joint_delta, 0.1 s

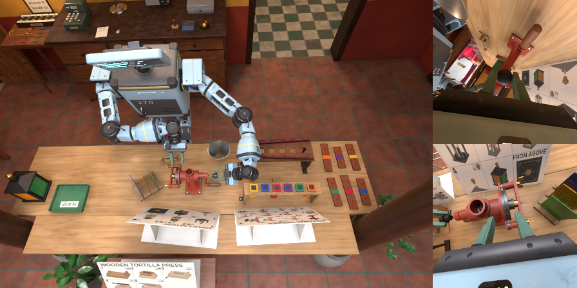R joints 100 -11 -90 90 -131 97 98, 443 151 238, 57 1 -82, 1 -100 0, 43. L joints 77 54 -67 56 132 -95 -81, 493 362 168, -18 -82 -54, 94 2 -35, 31. Torso joints 480. Base. Camera 1059 432 1454, -51 -5 -86, -1 100 -5

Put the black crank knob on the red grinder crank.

R493502492488492485494500 L500500500499500499500470 B500500500
